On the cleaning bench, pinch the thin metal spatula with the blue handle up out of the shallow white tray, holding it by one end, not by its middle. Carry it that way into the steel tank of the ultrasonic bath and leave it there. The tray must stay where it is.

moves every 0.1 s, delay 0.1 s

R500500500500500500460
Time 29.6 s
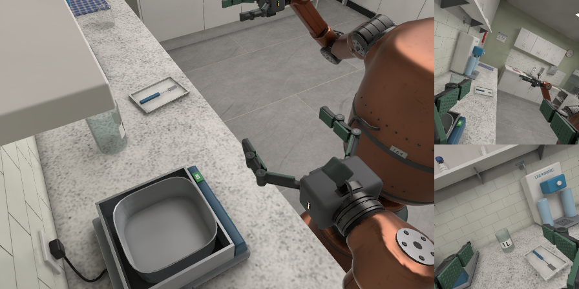C549 R513624512407507463464513592138e629685552 L530599348464507593592485537138e635628280

R496502499501500499460
R489505498502499497460
R477510496504498495460
R465515494506496493460
R454521492508495490460
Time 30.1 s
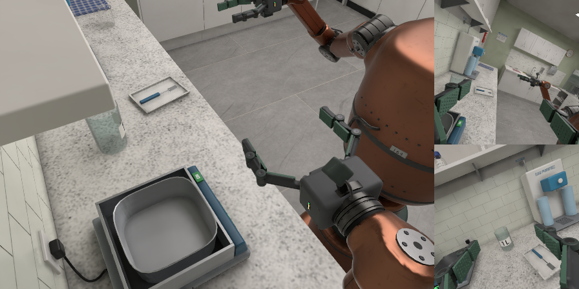C549 R509626511408511462463512592111e627683553 L530599348464507593592485537138e635628280

R445526490509494488460
R439529489510494486460
R437531489511494486460
R436533489512494486466
R437535489512494486500
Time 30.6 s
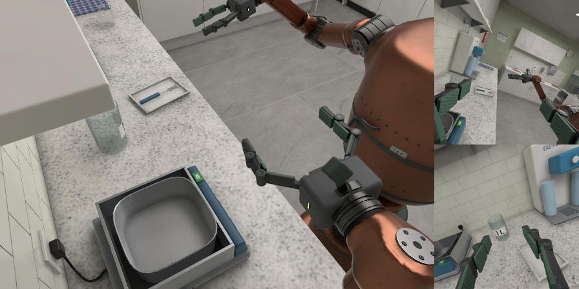C549 R488636507415530457457507590066e610671560 L530600348464507593592485537138e635628280

R438537489512494486500
R438538490511494485500
R439540490511494485500
R440541491511494486500
R442544491512494486500
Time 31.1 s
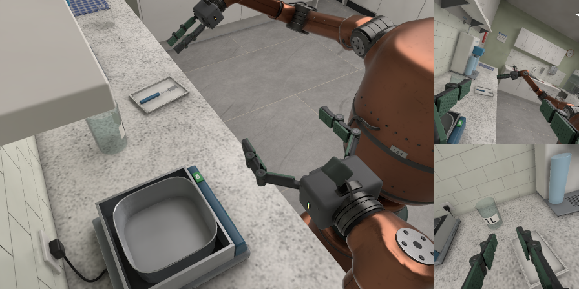C549 R464651503427552455449504586045e588656559 L530600348464507593592485537138e635628280

R444545492512494486500
R447548493512495486500e438483464
R449550493512495487500
R454552493511495487500
R458554493511494487500
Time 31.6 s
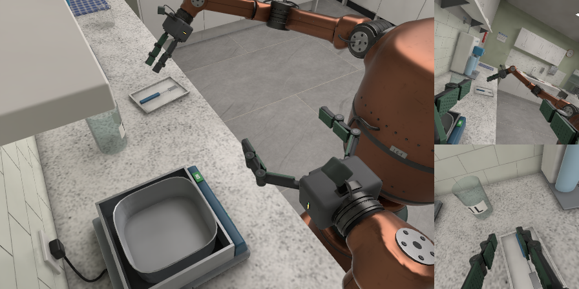C549 R443669500443571459443501582046e564646548 L530600348464507593592485537138e635628280

R466551493510494488500
R473547493509495490500
R481538494508496492500
R488530495506497494500
R493520497
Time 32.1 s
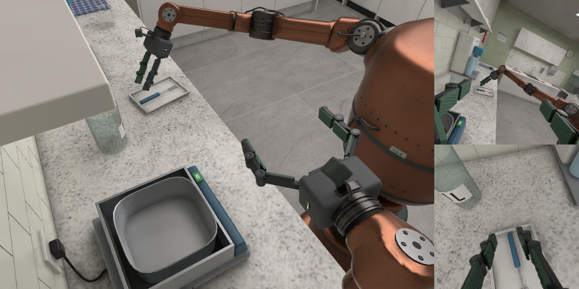C549 R431687498457583465437501578045e546647530 L530600348464507593592485537138e635628280

hold
R498505499
R500501499501500500500
R500500499
hold
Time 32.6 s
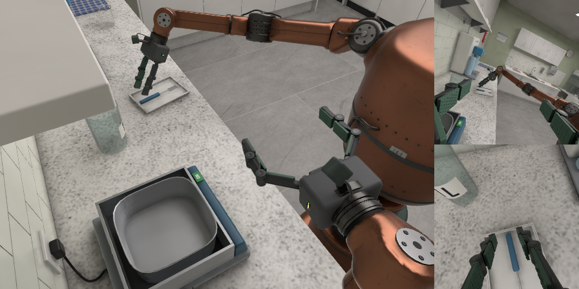C549 R429691497459585466436500577045e542647525 L530600348464507593592485537138e635628280

hold
R501503500
R501510501
R501517501
R501524501
R501526501
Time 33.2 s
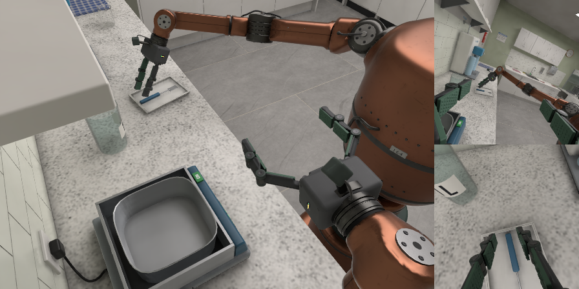C549 R429693497459585467436500577045e542648525 L530600348464507593592485537138e635628280

R501525501
R501520500
R501514499
R500509499
R500505500
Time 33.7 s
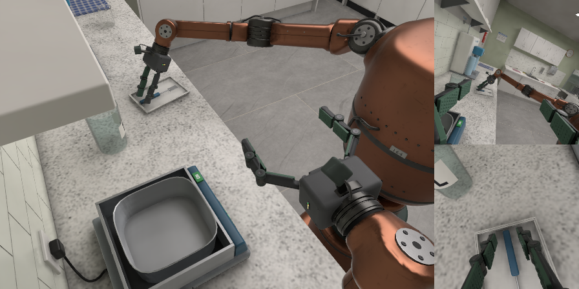C549 R430702497459585466436500577045e543652525 L530600348464507593592485537138e635628280

hold
hold
hold
R501499500500500500460
R501499500500500500460
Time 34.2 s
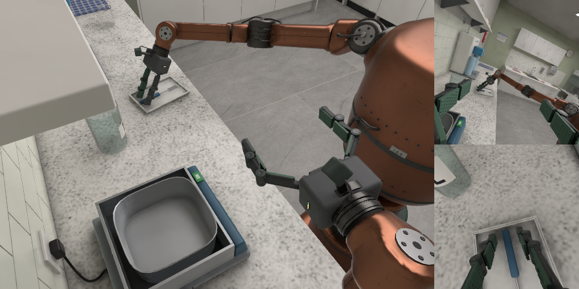C549 R429703498459585467436500577046e543652524 L530600348464507593592485537138e635628280

R501499500500500500460
R500499500500500500460
hold
hold
hold
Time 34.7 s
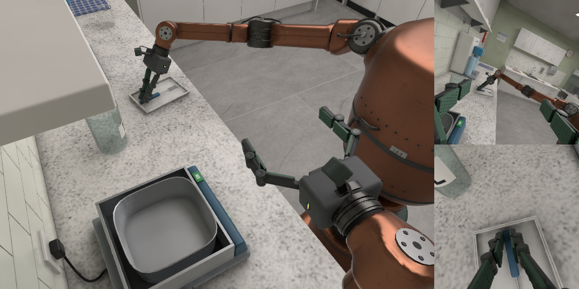C549 R429703498459585467436500577016e543652524 L530600348464507593592485537138e635628280

hold
hold
hold
hold
R501496500
R501491500
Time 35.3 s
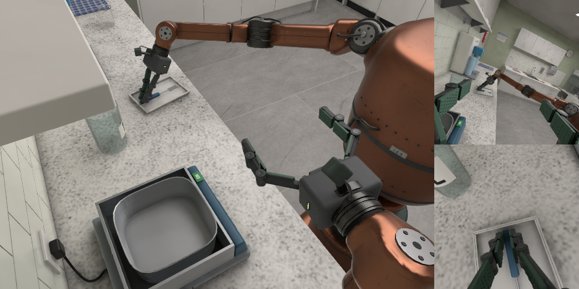C549 R429703497459585467436500577015e543652524 L530600348464507593592485537138e635628280

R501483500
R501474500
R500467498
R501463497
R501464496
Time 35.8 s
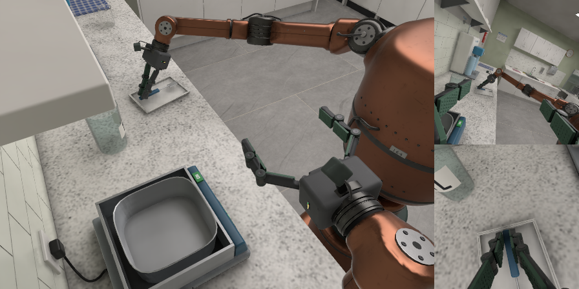C549 R430697497459585467436500577015e543649525 L530600348464507593592485537138e635628280

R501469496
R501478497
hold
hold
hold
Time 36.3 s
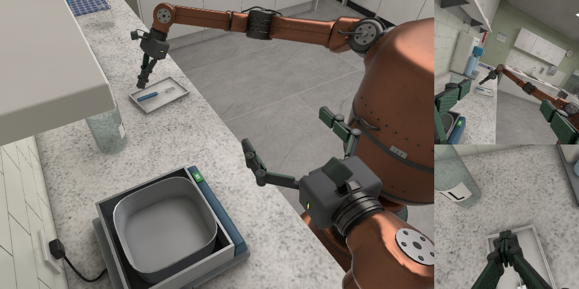C549 R430686496459585467436500577000e542644526 L530600348464507593592485537138e635628280

hold
hold
R500503500500500500540
R499508499499500501540
R499515499498500502540
R498520499497500503540
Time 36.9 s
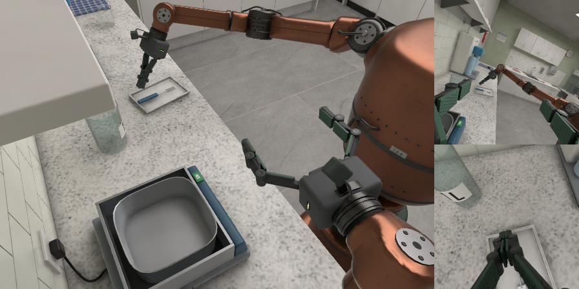C549 R430687496459585466436500577002e542644526 L530600348464507593592485537138e635628280

R499525500497500504535
R499527500496500505500
R500527500
R500524499
R500518500
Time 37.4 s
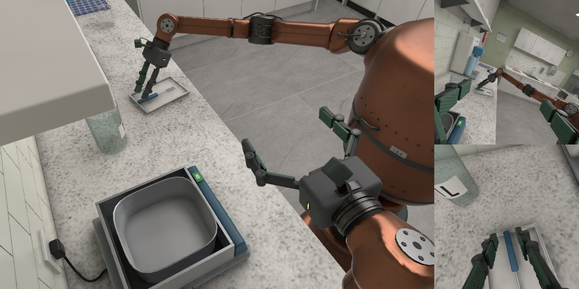C549 R429696496456582463436500577045e545651527 L530600348464507593592485537138e635628280

R500514500
hold
hold
R501501500
hold
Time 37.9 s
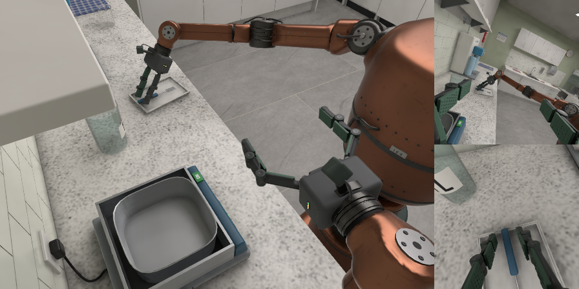C549 R429701496455581462436500577045e545654527 L530600348464507593592485537138e635628280

hold
hold
hold
R500500500500499500460
R500500500500499500460
R500500500500500500460
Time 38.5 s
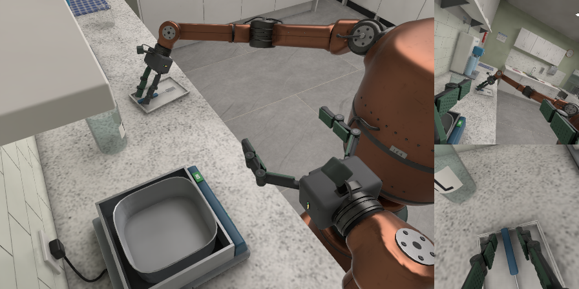C549 R429701496455581462436500577042e545654527 L530600348464507593592485537138e635628280

R500499500500500500461
hold
R501499500
hold
hold
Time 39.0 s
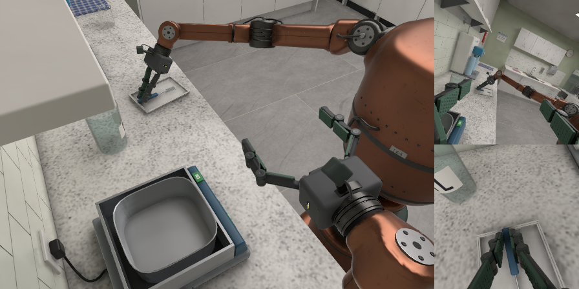C549 R429701496455581462436500577015e545654527 L530600348464507593592485537138e635628280

hold
hold
R500498500
R500494500
R500488500
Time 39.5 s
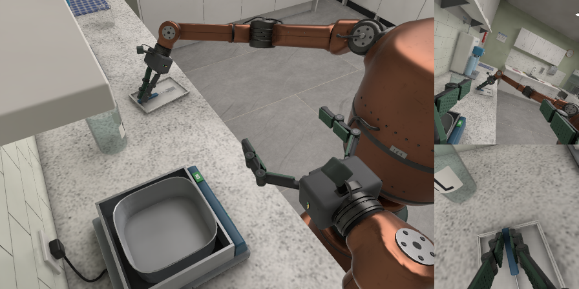C549 R429701496455581462436500577015e545654527 L530600348464507593592485537138e635628280

R500479499
R501471498
R501465497
R501462497
R501466497
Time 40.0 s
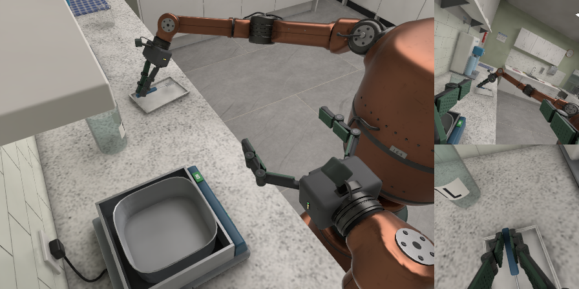C549 R429692495455581462436500577015e545650528 L530600348464507593592485537138e635628280

R502472496
R501482497
hold
hold
hold
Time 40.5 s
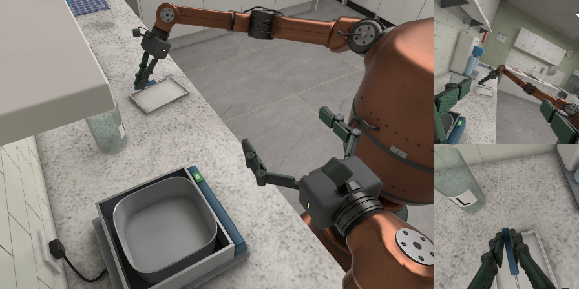C549 R429684494455581462436500577015e544645529 L530600348464507593592485537138e635628280

hold
hold
hold
R501498500
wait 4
R502497492
R504494483
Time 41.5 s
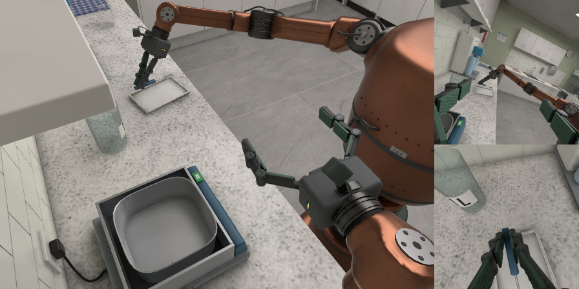C549 R429684494455581462436500577015e544645529 L530600348464507593592485537138e635628280

R506489469
R508485458500499500500e496500495
R511482446500498499500e493499491
R513480438500496499500e490499487
R513480432501496499500e488497483
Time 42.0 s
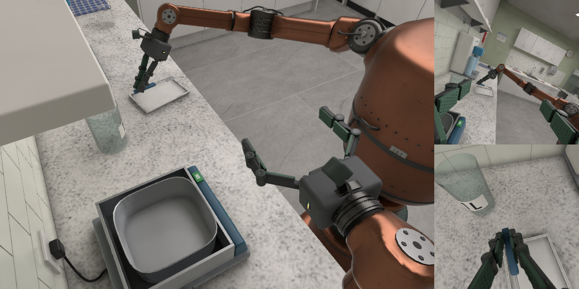C549 R431680483455581462435500576015e544645528 L530599348464507593592485537138e635628280

R514479430501495499500e485496479
R514480429501495499500
R514480429501495499500
R515481429500494499500
R514481429500495499500
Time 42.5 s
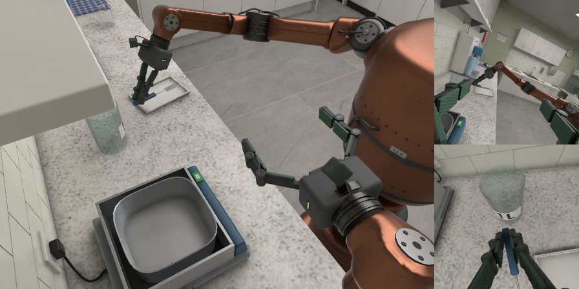C549 R436673457459582461431500573015e538644520 L530600348464507593592485537138e635628280

R515483428500494499500
R514484428501495500500
R514485427501495500500
R514486428501495500500
R515487428501495499500e485496454
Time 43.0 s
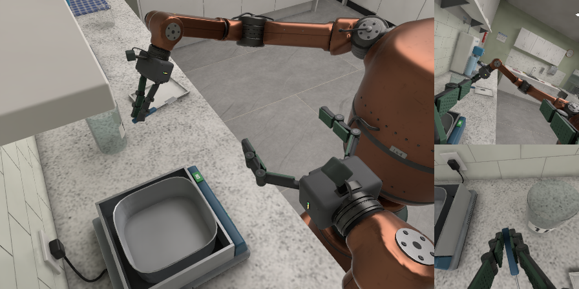C549 R442666429462583459426500568015e531641507 L530600348464507593592485537138e635628280

R515488428501495499500
R515490427501495499500
R514491427501495500500
R515493426501495500500
R515494427500495500500
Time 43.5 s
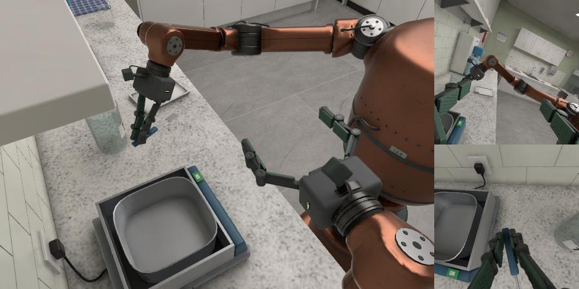C549 R447662402466584458422500562015e525639488 L530600348464507593592485537138e635628280

R515496427500495500500
R515498427500495500500
R515498426501495500500
R515499426501495500500
R515500426501495500500
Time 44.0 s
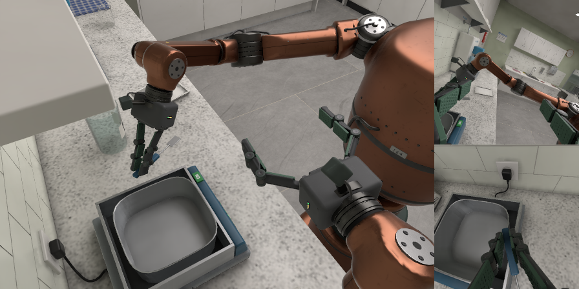C549 R452661374470585456418500557015e524635466 L530600348464507593592485537138e635628280

R515503428501495500500
R514511431500496500500
R513522435500497500500
R511535447500498500500
R508545459500498501500
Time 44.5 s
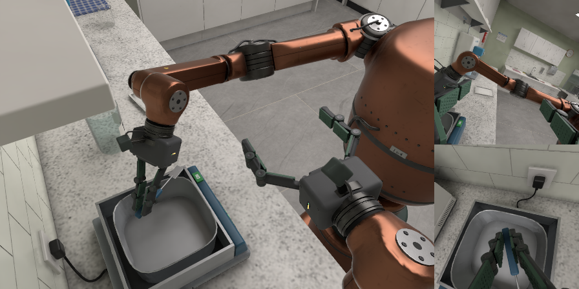C549 R458664346474586456414500552015e528628441 L530600348464507593592485537138e635628280

R505550475
R502551486
R501547495
R501542498
R500534500
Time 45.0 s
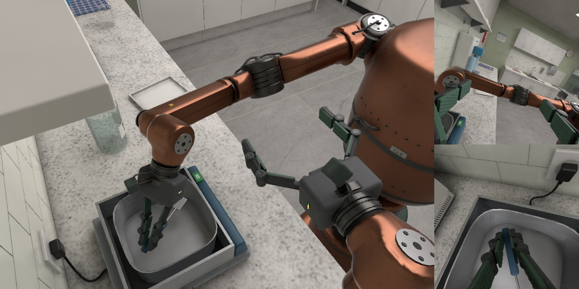C549 R460681335474586455414500550015e533634431 L530600348464507593592485537138e635628280

R501528500
R500521500
R501515501
R500509501
hold
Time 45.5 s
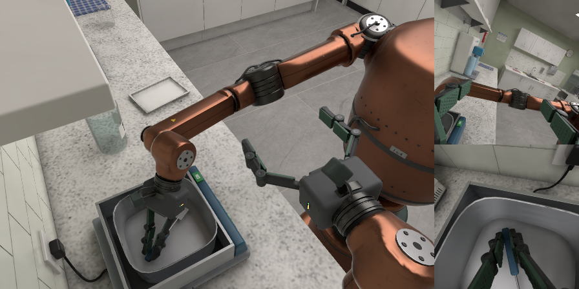C549 R460692335474585455414500550015e534640431 L530600348464507593592485537138e635628280

hold
hold
hold
R501500500500500500525
hold
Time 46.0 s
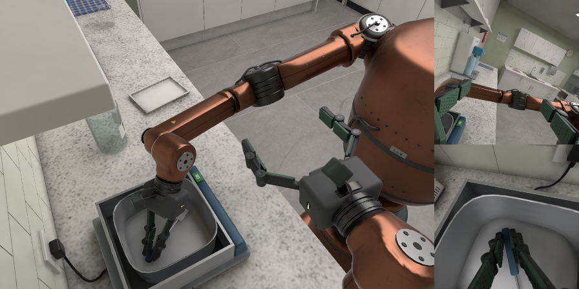C549 R460693335474585455414500550015e534640431 L530600348464507593592485537138e635628280

hold
hold
hold
hold
R500495501
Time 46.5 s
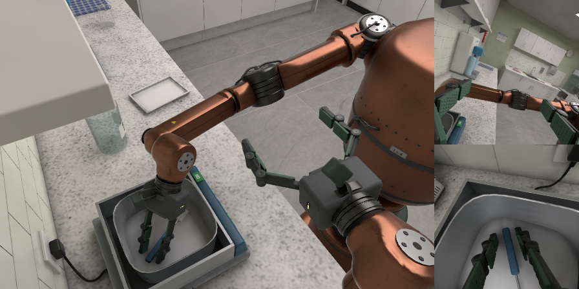C549 R460694335474585455414500550040e534640431 L530600348464507593592485537138e635628280

R500488501
R500475502
R502463503e496488503
R504451506
R506441509
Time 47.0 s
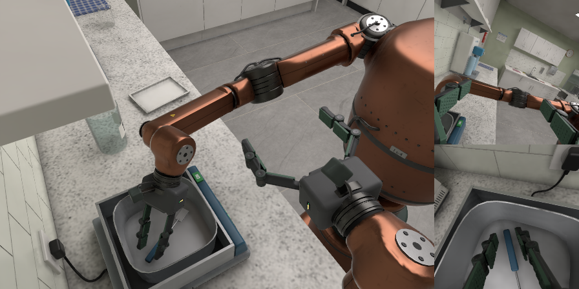C549 R460686335474585455414500550040e533638432 L530600348464507593592485537138e635628280

R508435515
R511433520
R514439524
R515447525
R514458523
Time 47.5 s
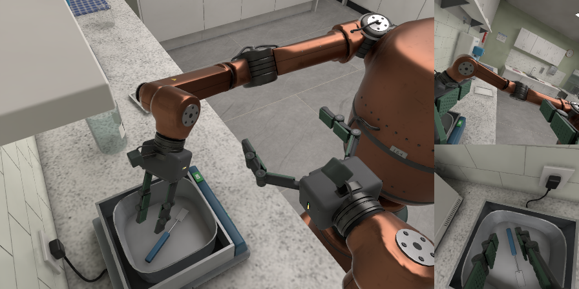C549 R464663342473585455414499551040e529631439 L530600348464507593592485536138e635628280

R512469519
R509480514
R505489509
R503495504
hold
